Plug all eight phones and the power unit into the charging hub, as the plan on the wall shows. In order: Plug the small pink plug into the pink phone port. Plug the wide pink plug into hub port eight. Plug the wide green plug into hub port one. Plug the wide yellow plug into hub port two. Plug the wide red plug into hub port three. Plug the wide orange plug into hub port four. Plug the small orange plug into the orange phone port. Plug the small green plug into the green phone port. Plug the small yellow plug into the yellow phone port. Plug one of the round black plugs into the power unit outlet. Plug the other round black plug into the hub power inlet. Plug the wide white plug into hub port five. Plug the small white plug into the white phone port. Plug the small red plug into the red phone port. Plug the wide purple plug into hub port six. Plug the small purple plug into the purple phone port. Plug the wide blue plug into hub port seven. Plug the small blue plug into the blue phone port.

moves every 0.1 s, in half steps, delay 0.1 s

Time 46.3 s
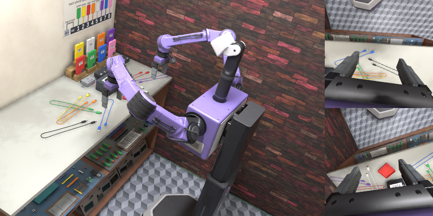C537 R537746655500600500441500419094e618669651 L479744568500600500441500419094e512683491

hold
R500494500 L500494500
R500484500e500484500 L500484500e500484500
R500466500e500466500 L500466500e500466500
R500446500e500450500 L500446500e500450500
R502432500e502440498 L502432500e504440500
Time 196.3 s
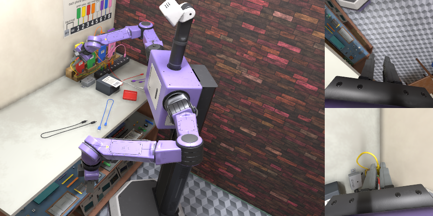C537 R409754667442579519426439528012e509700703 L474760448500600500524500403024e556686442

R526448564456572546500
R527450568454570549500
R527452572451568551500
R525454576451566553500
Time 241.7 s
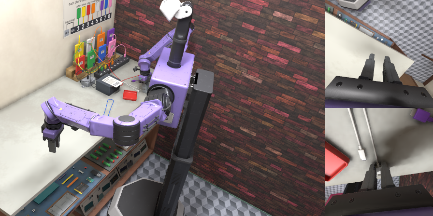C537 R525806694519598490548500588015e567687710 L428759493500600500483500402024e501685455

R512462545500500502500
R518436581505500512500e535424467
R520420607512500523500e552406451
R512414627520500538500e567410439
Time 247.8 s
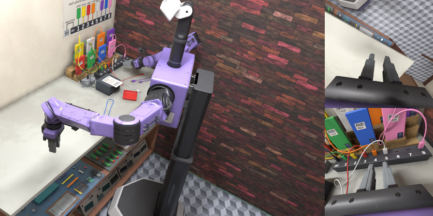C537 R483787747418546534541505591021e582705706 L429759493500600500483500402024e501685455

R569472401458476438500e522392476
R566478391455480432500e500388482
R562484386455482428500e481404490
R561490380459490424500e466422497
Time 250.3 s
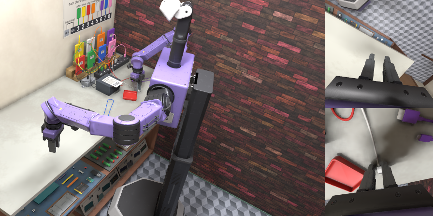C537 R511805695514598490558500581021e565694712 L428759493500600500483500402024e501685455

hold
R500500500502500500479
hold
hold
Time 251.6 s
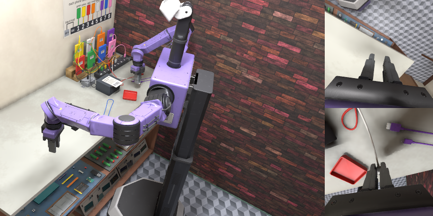C537 R509791702513599492558499581012e567687710 L428759493500600500483500402024e501685455

R442370590550492523500e531438471
R433378595563490530500e526448473
R425388596567488534500e520460478
R417392594570488540500e516472482
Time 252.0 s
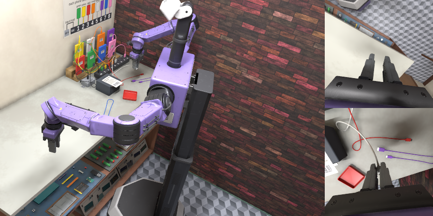C537 R500771715501598518556485581012e573677705 L429759493500600500483500402024e501685455

R408396591567488546500e513484489
R400400588561486552500e509494493
R391406583556484557500e508510501
R383412577548482564500e507528509
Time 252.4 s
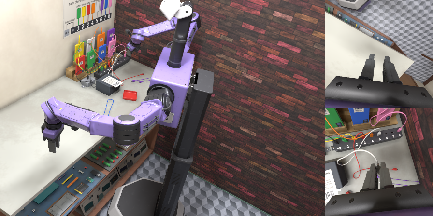C537 R486755730476584549556471577012e575674703 L428759493500600500483500402024e501685455

R374424568541480568500e500544518
R367434559531478573500e490562525
R358450550523476574500e475578533
R351464538515474573500e457590536
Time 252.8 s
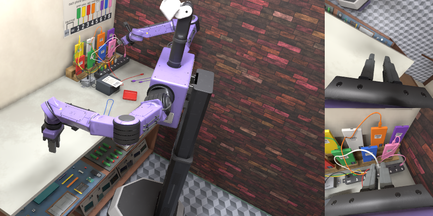C537 R466743741445557561559475577012e575679705 L429759493500600500483500402024e501685455

R346480531509474569500
R344494527504474564500
R342510527501476554500
R346522529500478542500
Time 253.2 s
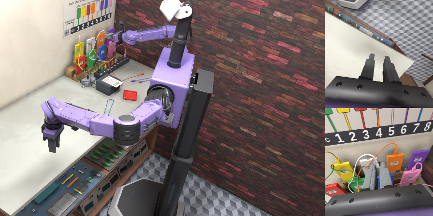C537 R443740746421530554554492584012e567694711 L429759493500600500482500402024e501685455

R366528527
R396528522499492514500
R435518514
hold
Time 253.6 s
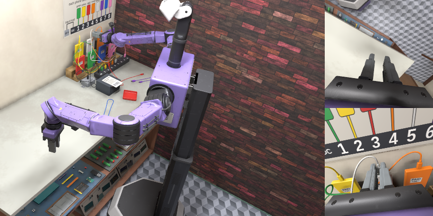C537 R422743751414517548548500588012e551708713 L428759493500600500483500402024e501685455

hold
hold
hold
hold
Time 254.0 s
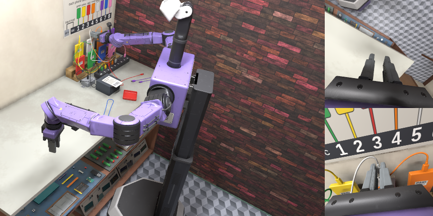C537 R420744751414517547548500588012e547711713 L429759493500600500483500402024e501685455

hold
hold
R500506498
R500510498
R498514498
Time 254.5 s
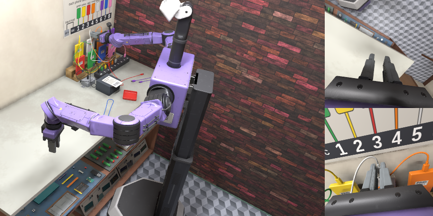C537 R420744751414517547548500588012e547711713 L428759493500600500483500402024e501685455

R498516500
R500518500
R500518500
R500518500
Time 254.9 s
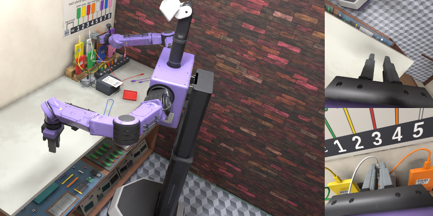C537 R420746751414517547548500588012e546712713 L428759493500600500483500402024e501685455

R500522500500500498500
R500528500
R500530500
hold
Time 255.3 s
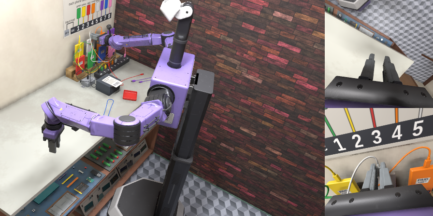C537 R420747751413515548548500588012e546713712 L429759493500600500483500402024e501685455

hold
R498512502
R498504502
R498502502
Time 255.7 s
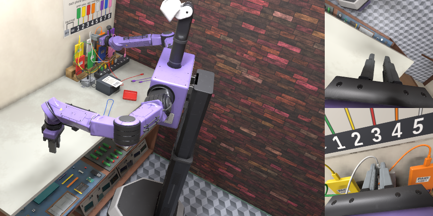C537 R420748751413515548548500588012e546713712 L429759493500600500483500402024e501685455

hold
hold
R500502500
hold
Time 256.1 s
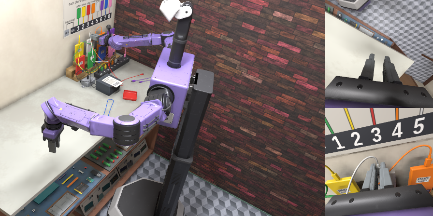C537 R420748751414517547548500588012e546713713 L429759493500600500483500402024e501685455

hold
R500502500500500500510
hold
hold
hold
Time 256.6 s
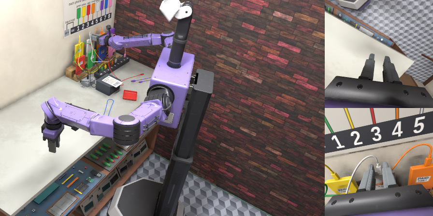C537 R420749751414517547548500588022e546713713 L428759493500600500483500402024e501685455

R513496493500500498500
R537492482501500494500
R565490470505502485500
R595492461509502471500
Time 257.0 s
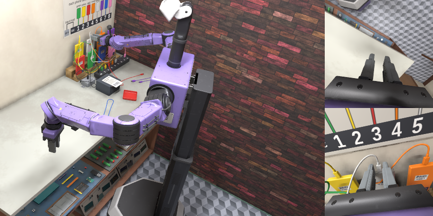C537 R422748750414518548548499588022e548711713 L428759493500600500483500402024e501685455

R614498455512502457500
R626506456513502445500e591420489
R631518461512498437500e583414484 Le502504498
R632526467512496431500e570408477
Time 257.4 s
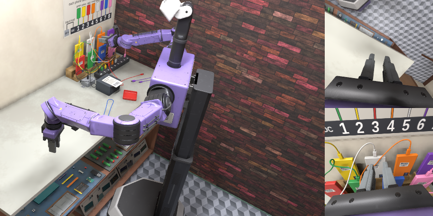C537 R440747743420533551548483586022e561701713 L429759493500600500483500402024e501685455

R632534473511492425500e558408472
R630540478509486423500e547410469
R629546486505482421500e533410469
R628552492503478421500e519414468
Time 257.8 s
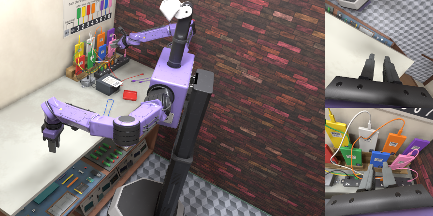C537 R460753740436558550533462586022e571687709 L428759493500600500483500402024e501686455

R622556498499474422500e503420472
R617560503497472424500e490430475
R611562508493468426500
R605564510489466431500
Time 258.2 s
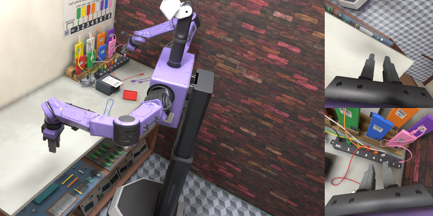C537 R479761739459580544504453588022e573675704 L429759493500600500483500402024e501685455

R602566514486462435500
R598568517482460437500
R594574521480458442500e467506513
R591578524477454444500
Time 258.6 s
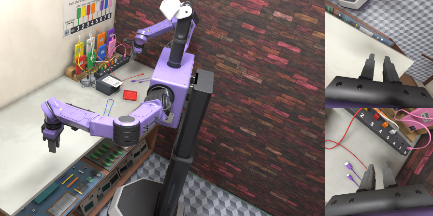C537 R495772742482593532471464589022e570670703 L428759493500600500483500402024e501686455

R587586526475452446500
R583592526473448448500
R571592523476454456500
R554586519481466470500e472566527
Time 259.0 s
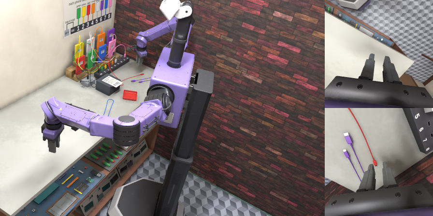C537 R508785746503598517442488580022e565675707 L428759493500600500483500402024e501685455

R533566513488480483500e480548518
R519540506
hold
hold
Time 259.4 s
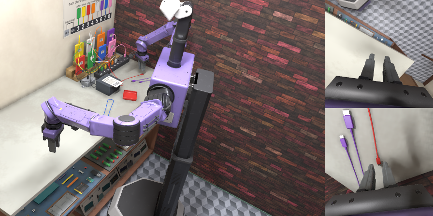C537 R514795748512599511432500573022e561684710 L428759493500600500483500402024e501685455

hold
hold
R500524500500504498500
R500544500500506498500
R500558500
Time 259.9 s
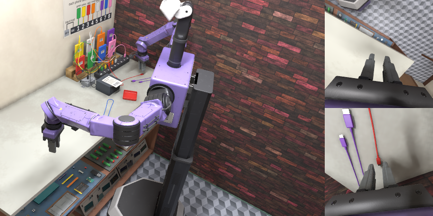C537 R514796748512599511432500573022e561685711 L428759493500600500483500402024e501685455

R498554500500504500500
R500540500
R500526500
hold
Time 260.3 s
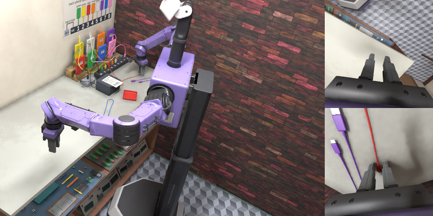C537 R514804748513599510434501575022e560692712 L428759493500600500483500402024e501685455

hold
hold
hold
R500500500500500500479
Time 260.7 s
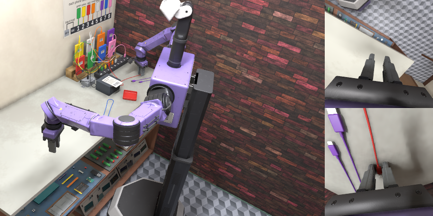C537 R514806748513599511434500575022e560694712 L428759493500600500483500402024e501685455

hold
hold
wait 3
R494472497
R485440491
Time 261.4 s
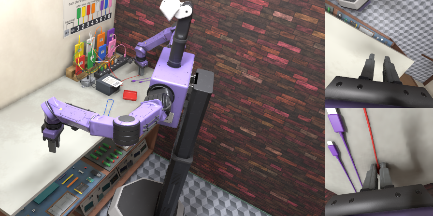C537 R514806748513599511434500575012e560694712 L428759493500600500483500402024e501685455

R470396485502500504500
R456368476505504508500
R439356470514510521500
R428360463522516536500
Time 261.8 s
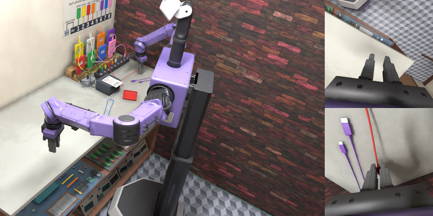C537 R510793746511599512434498575012e562685711 L428759493500600500483500402024e501685455

R420374459527522548500e548418457
R414388458527526556500e546434459
R411402454526530558500
R409414452522530558500
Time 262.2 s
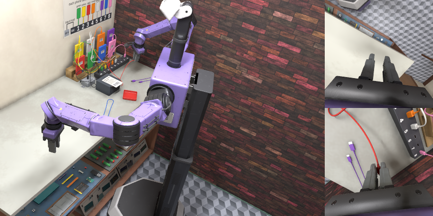C537 R498773740492597525445475580012e568672705 L429759493500600500483500402024e501685455

R407424451516530559500
R405430449512532561500
R400438445508532564500e513528509
R396444440504534566500e502544520
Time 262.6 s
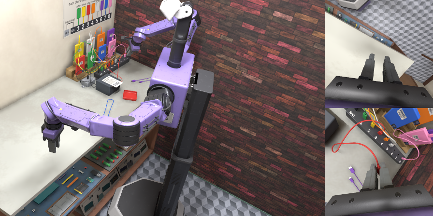C537 R484760733469587538470453583012e574670702 L428759493500600500483500402024e501685455

R390450438499534570500e489560529
R385458435493534573500e476584538
R380468437489530577500e466606543
R376478437485528580500e448612543
